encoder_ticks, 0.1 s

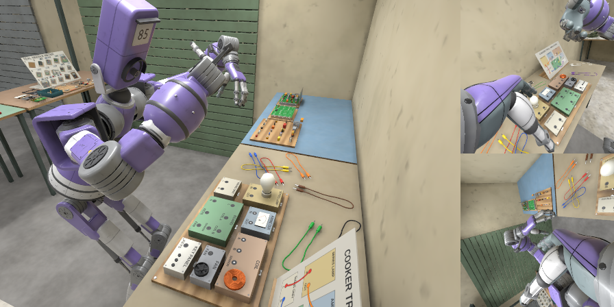R joints 127 44 -66 101 -22 57 -83, 387 28 539, -57 74 35, 32 59 -74, 96, tips 15 -12 123, 21 106 124, 4 106 125, -13 107 122. L joints 119 65 -53 107 116 -85 17, 432 189 365, -23 -28 -93, -77 64 0, 96, tips 15 12 123, 21 -106 124, 4 -106 125, -13 -107 122. Torso joints 400. Base. Camera 622 -775 694, -16 85 -50, 98 19 1
3495,2548,1302,3198,1798,2692,1108,96,15,-12,123,21,106,124,4,106,125,-13,107,122,3402,2791,1444,3260,3369,1078,2237,96,15,12,123,21,-106,124,4,-106,125,-13,-107,122,400,0,0,2048

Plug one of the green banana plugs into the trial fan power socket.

3459,2579,1301,3202,1983,2563,1195,96,15,-12,123,21,106,124,4,106,125,-13,107,122,3404,2790,1445,3260,3369,1077,2238,96,15,12,123,21,-106,124,4,-106,125,-13,-107,122,399,0,0,2048
